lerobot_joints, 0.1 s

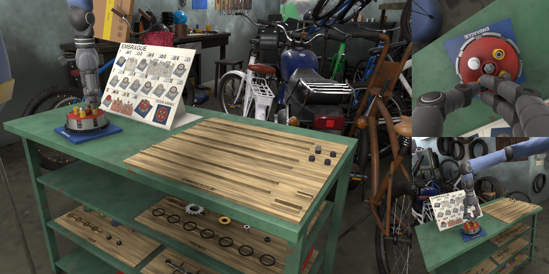R joints 84 9 -98 86 -80 -6 131, 748 121 111, 1 0 -100, 81 59 1, 0, tips 0 -11 176, 15 8 177, -15 11 177. Torso joints 784. Base. Camera -171 -511 403, 90 24 -37, 25 -97 0
{"j1.pos": 84.0, "j2.pos": 8.7, "j3.pos": -98.2, "j4.pos": 86.1, "j5.pos": -80.3, "j6.pos": -6.2, "j7.pos": 131.1, "grip.pos": 0, "thumb_x.pos": 0.0, "thumb_y.pos": -11.3, "thumb_z.pos": 175.9, "index_x.pos": 15.2, "index_y.pos": 8.0, "index_z.pos": 176.6, "middle_x.pos": -15.2, "middle_y.pos": 10.5, "middle_z.pos": 176.8, "t1.pos": 784.4, "forward.pos": 0.0, "left.pos": 0.0, "turn_left.pos": 0.0}

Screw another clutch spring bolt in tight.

{"j1.pos": 82.2, "j2.pos": 8.7, "j3.pos": -95.9, "j4.pos": 85.4, "j5.pos": -82.4, "j6.pos": -7.9, "j7.pos": 156.4, "grip.pos": 0, "thumb_x.pos": 0.0, "thumb_y.pos": -5.0, "thumb_z.pos": 173.1, "index_x.pos": 15.2, "index_y.pos": 5.1, "index_z.pos": 175.7, "middle_x.pos": -15.2, "middle_y.pos": 7.3, "middle_z.pos": 176.0, "t1.pos": 783.9, "forward.pos": 0.0, "left.pos": 0.0, "turn_left.pos": 0.0}
